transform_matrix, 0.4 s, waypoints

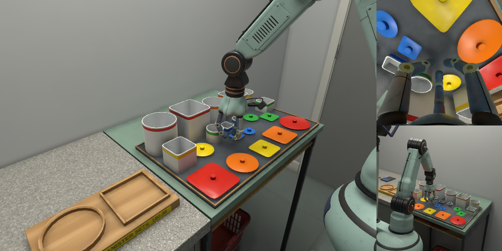R 395 91 971, 1 0 -100, -17 99 0, 22, tips 0 -19 147, 16 9 147, -17 9 147. Base. Camera -29 671 1393, 65 -59 -48, -68 -73 -3
matrix: -0.985 -0.172 0.010 0.395 -0.172 0.985 -0.002 0.091 -0.010 -0.003 -1.000 0.971; gripper: 0.022; thumb: 0.000 -0.019 0.147; index: 0.016 0.009 0.147; middle: -0.017 0.009 0.147
base: 0.000 0.000 0.000

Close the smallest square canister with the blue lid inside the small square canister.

matrix: -0.952 -0.305 0.010 0.398 -0.305 0.952 0.000 0.083 -0.010 -0.003 -1.000 0.977; thumb: 0.000 -0.019 0.146; middle: -0.017 0.010 0.147
